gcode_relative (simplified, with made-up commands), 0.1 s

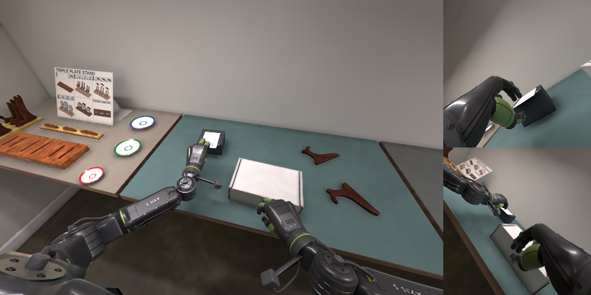R 383 -9 100, 41 29 -86, 71 50 50, 7, tips 15 36 124, 24 58 126, 6 58 126, -10 40 66, -22 39 59. L 609 273 81, 80 15 -58, -57 -10 -82, 30, tips 15 -25 124, 24 -69 125, 6 -70 125, -10 -40 66, -22 -39 59. Base. Camera 102 28 591, 71 24 -66, 32 -95 0

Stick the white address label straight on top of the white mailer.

T1 G91 G1 X0.0 Y0.0 Z0.0 A0.0 B0.0 C0.0 S7.6
T2 G91 G1 X1.0 Y0.3 Z-0.3 A0.0 B0.0 C0.0 S22.2
T2 M100 (thumb) 0.0 -7.3 -1.2
T2 M100 (index) 0.0 3.3 -1.2
T2 M100 (middle) 0.0 3.1 -1.2
T2 M100 (ring) 0.0 -0.1 -1.7
T2 M100 (little) -0.1 0.0 -2.5
